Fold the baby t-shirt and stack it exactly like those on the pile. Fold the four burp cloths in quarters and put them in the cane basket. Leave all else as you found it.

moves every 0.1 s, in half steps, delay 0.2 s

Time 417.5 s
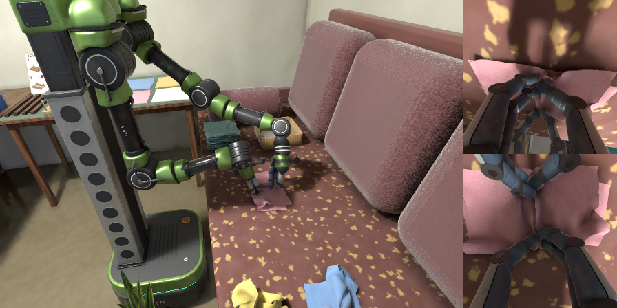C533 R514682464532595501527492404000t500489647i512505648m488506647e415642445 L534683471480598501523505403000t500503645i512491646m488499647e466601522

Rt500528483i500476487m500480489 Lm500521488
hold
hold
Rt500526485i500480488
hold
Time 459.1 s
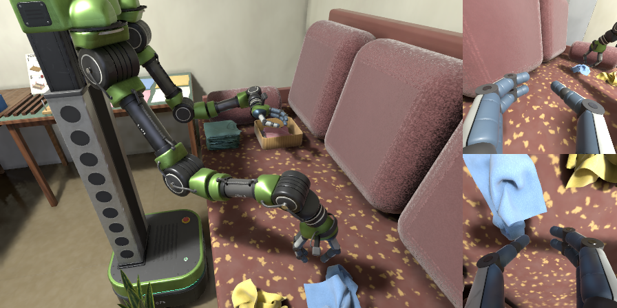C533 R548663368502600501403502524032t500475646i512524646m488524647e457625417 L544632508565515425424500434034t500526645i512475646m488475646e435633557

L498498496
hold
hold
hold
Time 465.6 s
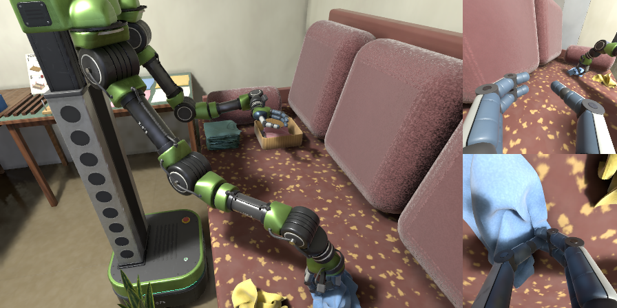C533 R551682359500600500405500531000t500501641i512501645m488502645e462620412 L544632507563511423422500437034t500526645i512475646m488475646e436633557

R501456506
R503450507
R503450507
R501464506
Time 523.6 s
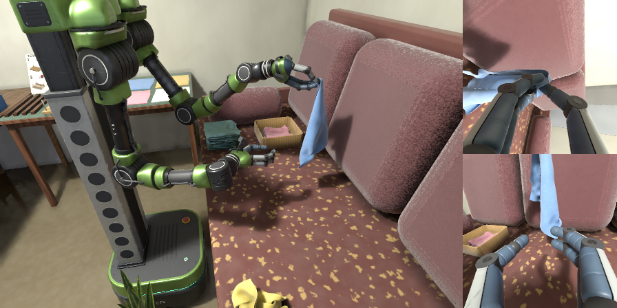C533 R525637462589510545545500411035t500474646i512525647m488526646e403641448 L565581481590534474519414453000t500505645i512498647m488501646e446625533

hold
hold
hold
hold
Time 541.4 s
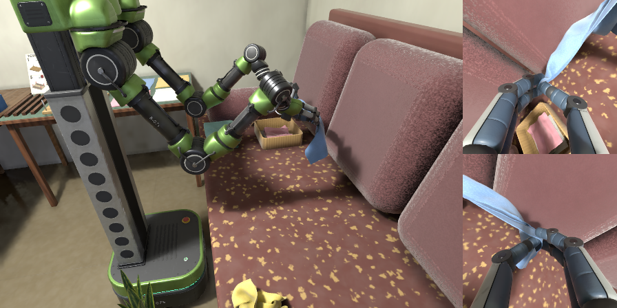C533 R566610469583552519549448430000t500494645i512501646m488504647e462627446 L558610522583555491454559434000t500504645i512499647m488499646e452623548

hold
hold
hold
hold
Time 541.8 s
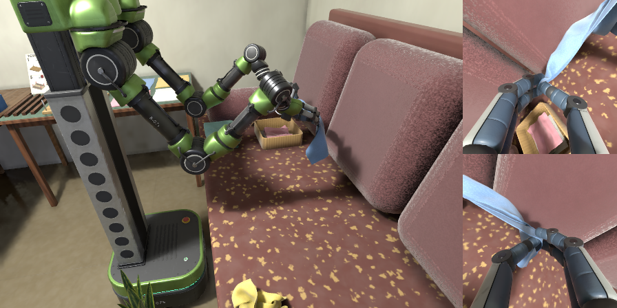C533 R566610469583552519549448430000t500494645i512501646m488504647e462627446 L558610522583555491454559434000t500504645i512499647m488499646e452623548

hold
hold
hold
hold
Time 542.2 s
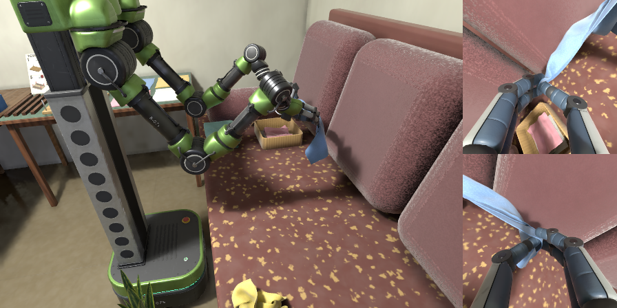C533 R566610469583552519549448430000t500494645i512501646m488504647e462627446 L558610522583555491454559434000t500504645i512499647m488500646e452623548

hold
hold
hold
hold
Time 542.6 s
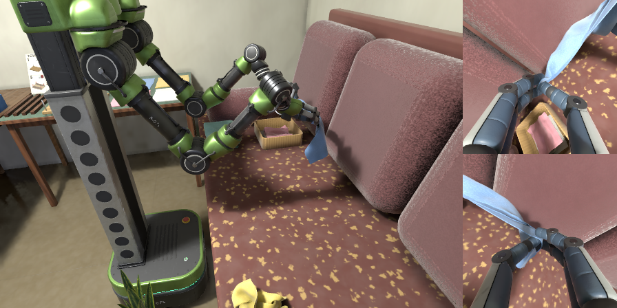C533 R566610469583552519549448430000t500494645i512501646m488504647e462627446 L558610522583555491454559434000t500504645i512499647m488499646e452623548

hold
hold
hold
hold
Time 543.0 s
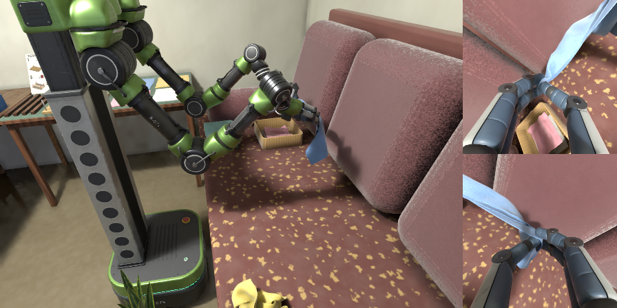C533 R566610469583552519549448430000t500494645i512501646m488504647e462627446 L558610522583555491454559434000t500504645i512499647m488499646e452623548

hold
hold
hold
hold
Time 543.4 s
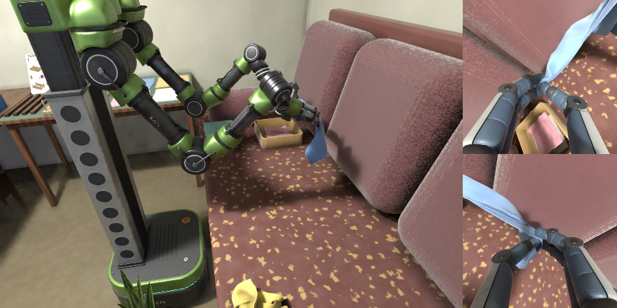C533 R566610469583552519549448430000t500494645i512501646m488504647e462627446 L558610522583555491454559434000t500504645i512499647m488499646e452623548

hold
hold
hold
hold
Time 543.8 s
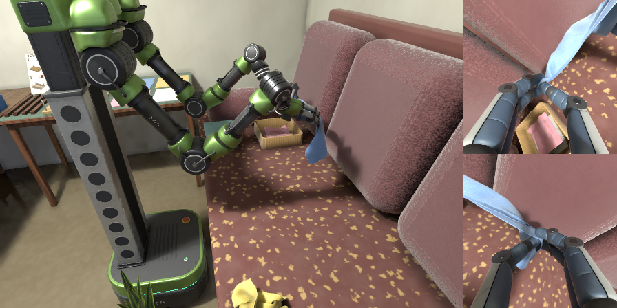C533 R566610469583552519549448430000t500494645i512501646m488504647e462627446 L558610522583555491454559434000t500504645i512499647m488500646e452623548

hold
hold
hold
hold
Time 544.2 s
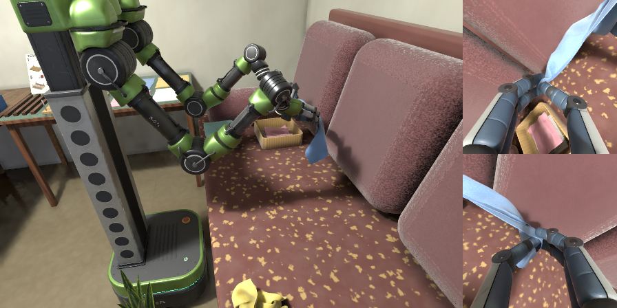C533 R566610469583552519549448430000t500494645i512501646m488504647e462627446 L558610522583555491454559434000t500504645i512499647m488499646e452623548

hold
hold
hold
hold
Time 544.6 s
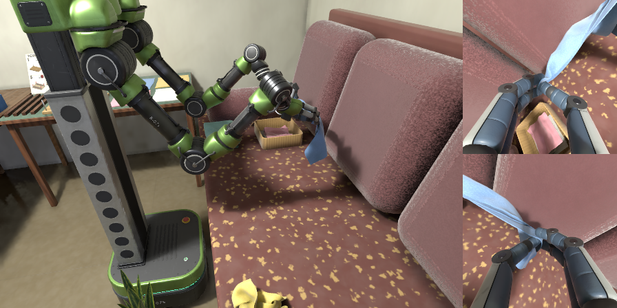C533 R566610469583552519549448430000t500494645i512501646m488504647e462627446 L558610522583555491454559434000t500504645i512499647m488500646e452623548

hold
hold
hold
hold
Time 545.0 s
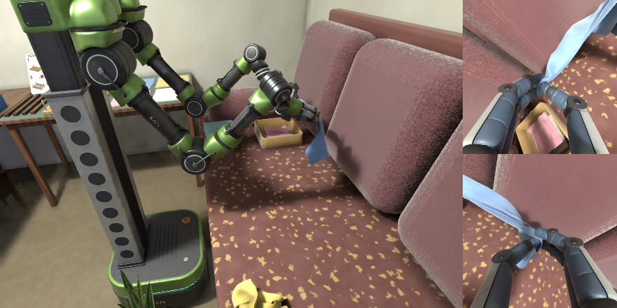C533 R566610469583552519549448430000t500494645i512501646m488504647e462627446 L558610522583555491454559434000t500504645i512499647m488500646e452623548

hold
hold
hold
hold
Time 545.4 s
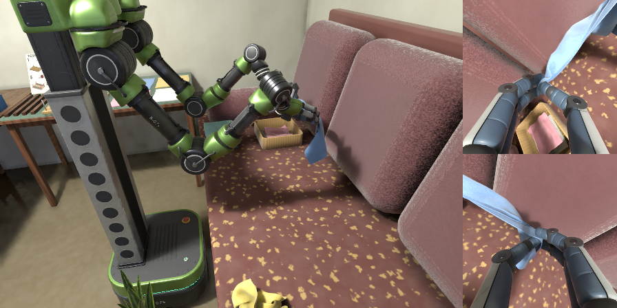C533 R566610469583552519549448430000t500494645i512501646m488504647e462627446 L558610522583555491454559434000t500504645i512499647m488500646e452623548

hold
hold
hold
hold
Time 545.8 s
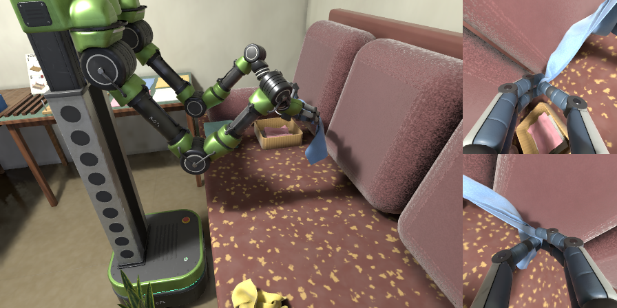C533 R566610469583552519549448430000t500494645i512501646m488504647e462627446 L558610522583555491454559434000t500504645i512499647m488500646e452623548

hold
hold
hold
hold
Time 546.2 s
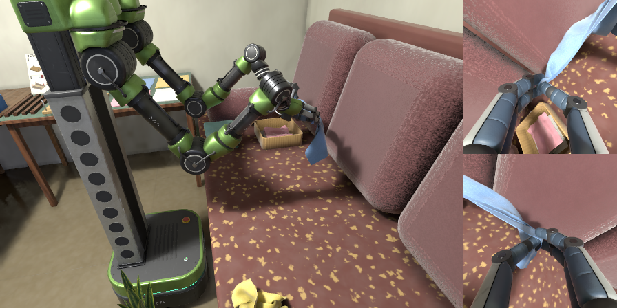C533 R566610469583552519549448430000t500494645i512501646m488504647e462627446 L558610522583555491454559434000t500504645i512499647m488500646e452623548

hold
hold
hold
hold
hold
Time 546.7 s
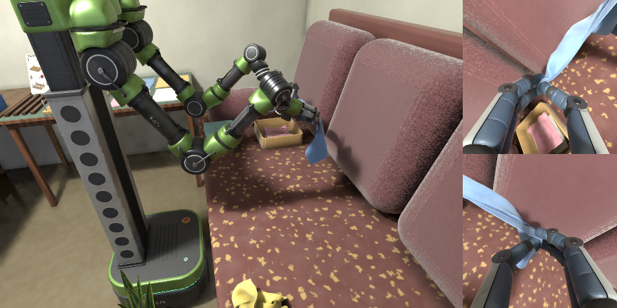C533 R566610469583552519549448430000t500494645i512501646m488504647e462627446 L558610522583555491454559434000t500504645i512499647m488500646e452623548

hold
hold
hold
hold
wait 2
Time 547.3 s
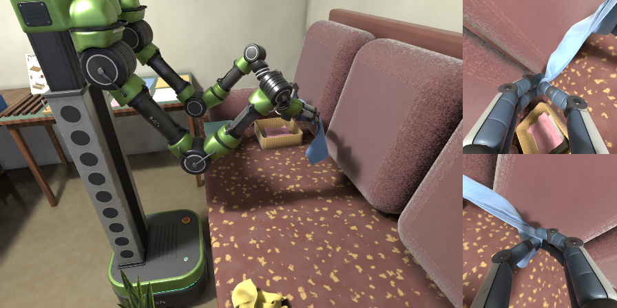C533 R566610469583552519549448430000t500494645i512501646m488504647e462627446 L558610522583555491454559434000t500504645i512499647m488500646e452623548

hold
hold
hold
hold
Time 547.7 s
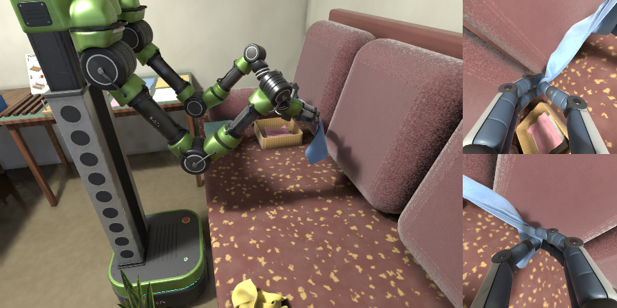C533 R566610469583552519549448430000t500494645i512501646m488504647e462627446 L558610522583555491454559434000t500504645i512499647m488500646e452623548

hold
hold
hold
hold
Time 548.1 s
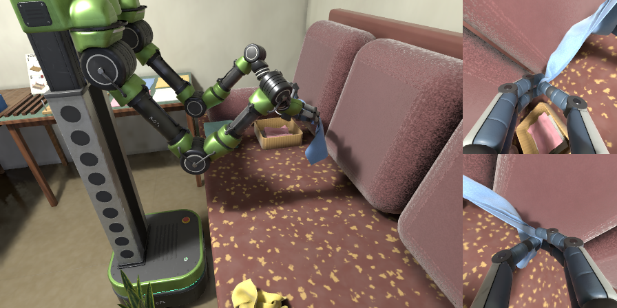C533 R566610469583552519549448430000t500494645i512501646m488504647e462627446 L558610522583555491454559434000t500504645i512499647m488499646e452623548

hold
hold
hold
hold
hold
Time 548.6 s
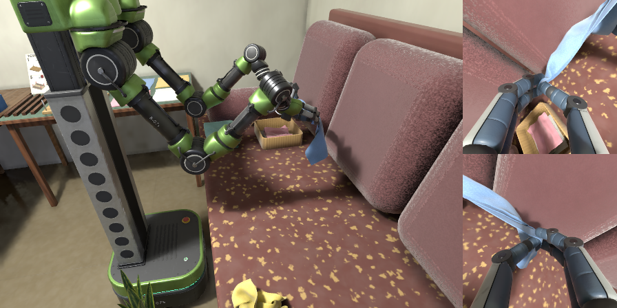C533 R566610469583552519549448430000t500494645i512501646m488504647e462627446 L558610522583555491454559434000t500504645i512499647m488500646e452623548

hold
hold
hold
hold
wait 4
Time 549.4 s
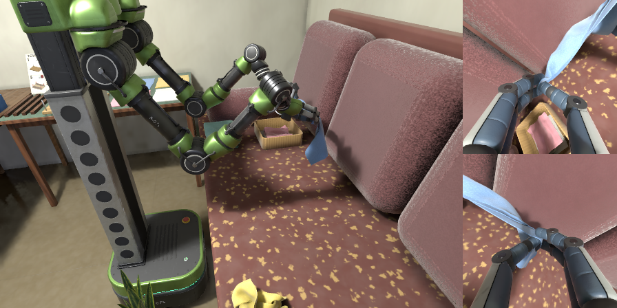C533 R566610469583552519549448430000t500494645i512501646m488504647e462627446 L558610522583555491454559434000t500504645i512499647m488500646e452623548

hold
hold
hold
hold
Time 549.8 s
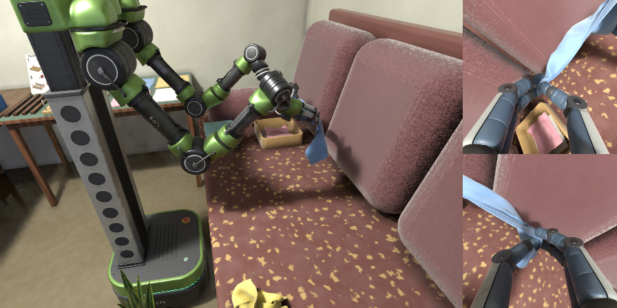C533 R566610469583552519549448430000t500494645i512501646m488504647e462627446 L558610522583555491454559434000t500504645i512499647m488500646e452623548

hold
hold
hold
hold
hold
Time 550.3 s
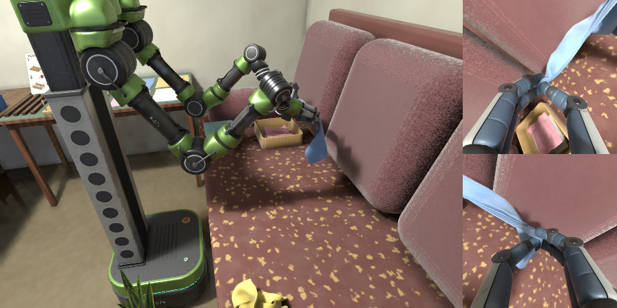C533 R566610469583552519549448430000t500494645i512501646m488504647e462627446 L558610522583555491454559434000t500504645i512499647m488500646e452623548

hold
hold
hold
hold
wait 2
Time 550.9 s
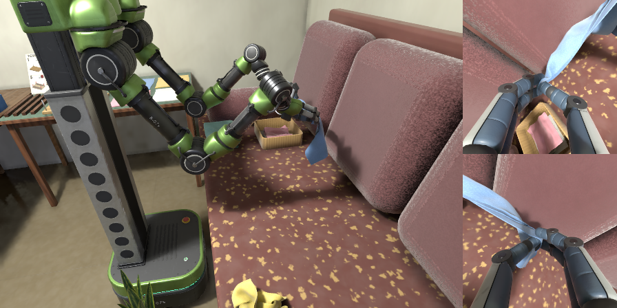C533 R566610469583552519549448430000t500494645i512501646m488504647e462627446 L558610522583555491454559434000t500504645i512499647m488499646e452623548

hold
hold
hold
hold
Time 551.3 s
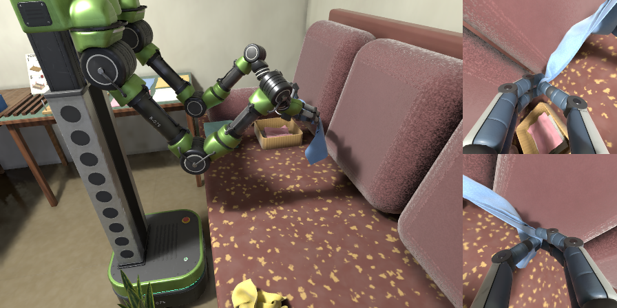C533 R566610469583552519549448430000t500494645i512501646m488504647e462627446 L558610522583555491454559434000t500504645i512499647m488499646e452623548

hold
hold
hold
hold
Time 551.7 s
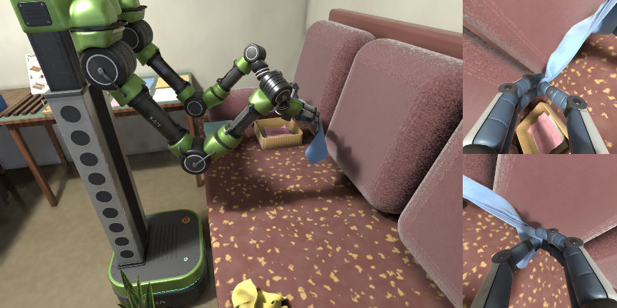C533 R566610469583552519549448430000t500494645i512501646m488504647e462627446 L558610522583555491454559434000t500504645i512499647m488500646e452623548

hold
hold
hold
hold
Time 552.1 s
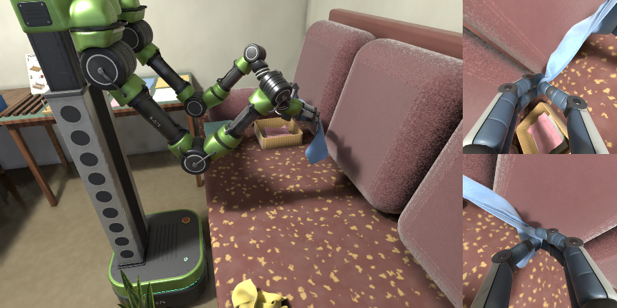C533 R566610469583552519549448430000t500494645i512501646m488504647e462627446 L558610522583555491454559434000t500504645i512499647m488500646e452623548

hold
hold
hold
hold
